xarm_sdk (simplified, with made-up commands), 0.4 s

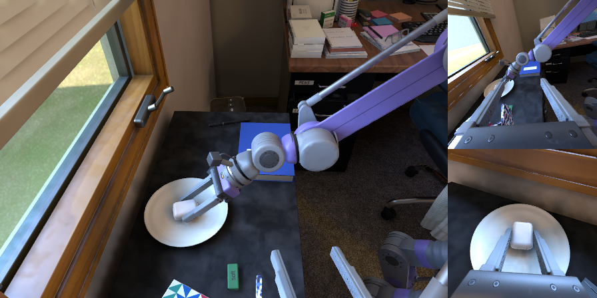R 548 386 23, 51 63 -58, 78 -63 0, 45. L 234 426 205, 72 -66 -23, -69 -71 -14, 80. Camera 171 661 632, 49 -55 -68, -77 -63 -5
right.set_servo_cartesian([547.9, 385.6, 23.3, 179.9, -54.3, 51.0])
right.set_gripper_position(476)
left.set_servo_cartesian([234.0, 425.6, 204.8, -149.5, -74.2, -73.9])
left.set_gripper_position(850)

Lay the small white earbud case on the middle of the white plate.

right.set_servo_cartesian([548.4, 385.2, 23.1, 179.7, -54.4, 51.1])
right.set_gripper_position(848)
left.set_servo_cartesian([234.1, 425.7, 204.7, -149.5, -74.2, -73.9])
